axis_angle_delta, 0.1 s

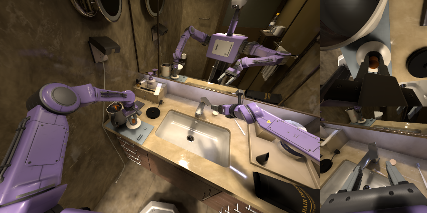R 649 -287 1028, 80 19 -57, 23 -97 0, 65. L 596 262 880, 0 0 -100, 76 -65 -1, 27. Base. Head 7 43. Camera 133 10 1473, 73 9 -68, 12 -99 0

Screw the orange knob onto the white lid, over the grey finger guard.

right position: 0.0 0.0 0.0
left position: 0.0 0.0 -0.6; gripper: 0.0
base: 0.0 0.0 0.0
head: -0.1 0.0
